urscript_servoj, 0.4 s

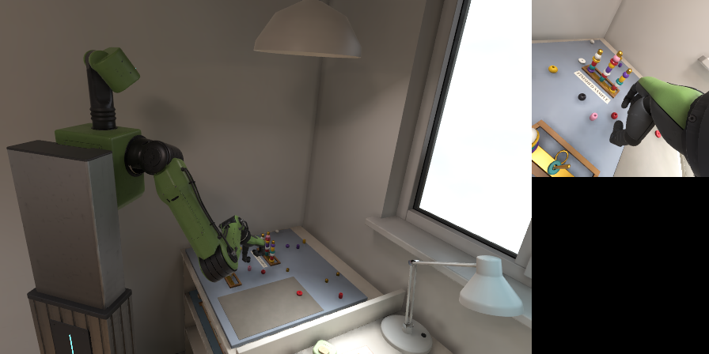R joints -23 39 114 -65 60, 370 -390 855, 3 -7 -100, 80 -60 6, 17, tips 17 24 106, 17 69 108, 6 44 74, -10 40 66. Torso joints 795. Base. Camera -734 -671 1624, 92 21 -33, 25 -97 7
servoj([-0.3940, 0.6800, 1.9974, -1.1405, 1.0478])
rq_move(209)
set_thumb([0.017, 0.024, 0.106])
set_index([0.017, 0.069, 0.108])
set_middle([0.006, 0.044, 0.074])
set_ring([-0.010, 0.040, 0.066])
set_torso([0.795])
set_base([0.000, 0.000, 0.0000])

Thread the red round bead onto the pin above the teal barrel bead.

servoj([-0.2866, 0.6197, 1.7411, -1.0416, 1.0912])
rq_move(208)
set_thumb([0.017, 0.024, 0.107])
set_index([0.018, 0.070, 0.108])
set_ring([-0.010, 0.041, 0.065])
set_base([0.000, 0.000, -0.0002])
